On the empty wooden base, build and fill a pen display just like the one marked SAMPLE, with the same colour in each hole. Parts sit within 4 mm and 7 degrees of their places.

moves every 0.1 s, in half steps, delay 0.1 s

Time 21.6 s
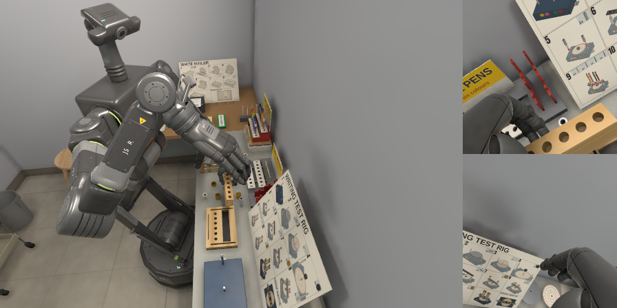C542 R492601349500600501597500476096t515488623i521606624m504606625r487607622l472604602e422606324 L490697420490598485401488491025t515475624i523434625m506435626r490458556l478458551e459680500

L485518397499504501500e525464426
L487534409e532458441
L491550427497502500500t499487496r500499500e526464454
L494556454e520474474
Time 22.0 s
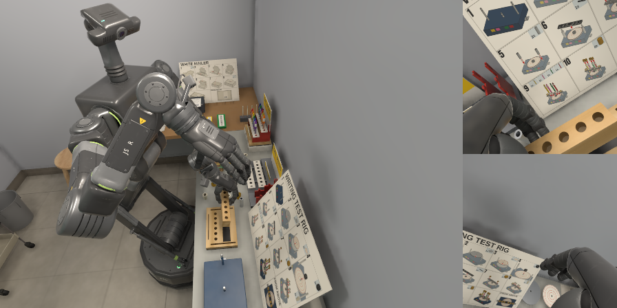C542 R492601349500600501597500476096t515488623i521606624m504606625r487607622l472604602e422606324 L487703399488598485401487493025t515475624i523434625m506435626r490458556l478458551e463673484

L497548481e517482492
L499532499e513490502
L500514506499500501500e506496503
hold
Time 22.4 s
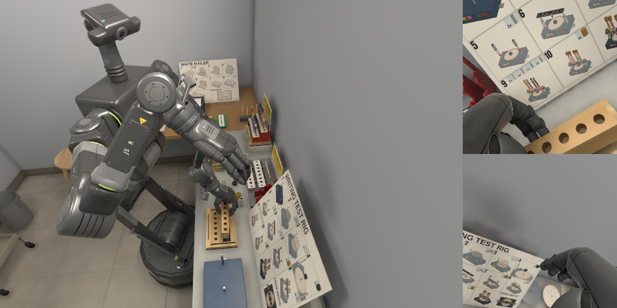C542 R492601350500600501597500476096t515488623i521606624m504606625r487607622l472604602e422606324 L487712395488598484401487494025t514475624i523434625m506435626r490457556l478458551e466669481

hold
hold
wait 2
L498496504
hold
